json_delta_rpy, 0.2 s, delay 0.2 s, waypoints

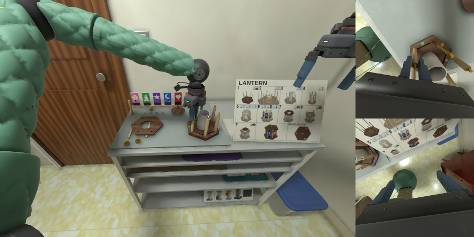R 561 -356 320, 0 0 -100, 0 -100 0, 110. L 618 14 119, 0 0 -100, 88 -47 0, 19. Base. Camera 147 11 446, 80 13 -59, 16 -99 0

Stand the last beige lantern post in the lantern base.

{"right": {"position": {"x": 0.0, "y": 0.4, "z": 0.3}, "rotation": {"roll": 0.0, "pitch": -0.1, "yaw": 0.0}}, "left": {"position": {"x": 0.0, "y": 0.0, "z": 8.0}, "rotation": {"roll": -0.1, "pitch": -0.1, "yaw": 0.0}, "grip": 0.29}}
